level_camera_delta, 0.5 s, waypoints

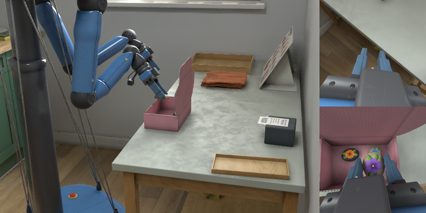R -5 639 1770, 59 75 -30, -21 -21 -95, 49. L -37 644 2199, 59 80 15, 24 0 -97, 26. Base. Camera 1530, -1 37 93, 100 3 0

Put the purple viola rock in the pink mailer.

R506521528524510497490 L500500500500500500499 B500500500
